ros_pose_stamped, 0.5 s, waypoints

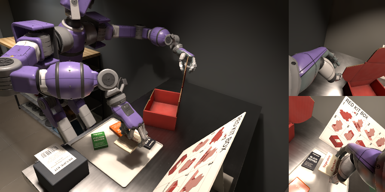R 570 -264 93, -2 0 -100, 98 -17 -2, 70, tips 14 6 124, 24 90 125, 6 92 125, -10 41 57. L 603 263 184, 21 -74 -64, -96 -27 0, 26, tips 15 -27 124, 24 -67 125, 6 -67 125, -10 -40 66. Base. Camera 818 -703 558, -37 78 -50, 89 46 5
right_pose: {position: {x: 0.5700, y: -0.2642, z: 0.0929}, orientation: {x: -0.766, y: -0.643, z: 0.007, w: 0.008}}
right_gripper: {position: 0.0698}
right_thumb: {thumb_x: 0.0142, thumb_y: 0.0058, thumb_z: 0.1244}
right_index: {index_x: 0.0240, index_y: 0.0897, index_z: 0.1250}
right_middle: {middle_x: 0.0062, middle_y: 0.0916, middle_z: 0.1250}
right_ring: {ring_x: -0.0100, ring_y: 0.0413, ring_z: 0.0574}
left_pose: {position: {x: 0.6033, y: 0.2627, z: 0.1836}, orientation: {x: 0.720, y: -0.549, z: 0.339, w: 0.256}}
left_gripper: {position: 0.0256}
left_thumb: {thumb_x: 0.0151, thumb_y: -0.0266, thumb_z: 0.1240}
left_index: {index_x: 0.0236, index_y: -0.0670, index_z: 0.1254}
left_middle: {middle_x: 0.0063, middle_y: -0.0674, middle_z: 0.1253}
left_ring: {ring_x: -0.0100, ring_y: -0.0398, ring_z: 0.0659}
base: {forward: 0.0000, left: 0.0000, turn_left: 0.000}

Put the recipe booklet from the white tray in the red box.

right_pose: {position: {x: 0.5700, y: -0.2532, z: 0.0986}, orientation: {x: -0.742, y: -0.670, z: 0.006, w: 0.008}}
right_gripper: {position: 0.0550}
right_thumb: {thumb_x: 0.0155, thumb_y: 0.0191, thumb_z: 0.1242}
right_index: {index_x: 0.0229, index_y: 0.0781, index_z: 0.1250}
right_middle: {middle_x: 0.0063, middle_y: 0.0898, middle_z: 0.1249}
right_ring: {ring_x: -0.0100, ring_y: 0.0430, ring_z: 0.0557}
left_pose: {position: {x: 0.6034, y: 0.2627, z: 0.1834}, orientation: {x: 0.720, y: -0.549, z: 0.338, w: 0.256}}
left_thumb: {thumb_x: 0.0149, thumb_y: -0.0264, thumb_z: 0.1240}
left_middle: {middle_x: 0.0063, middle_y: -0.0671, middle_z: 0.1250}
base: {forward: 0.0000, left: -0.0001, turn_left: 0.000}
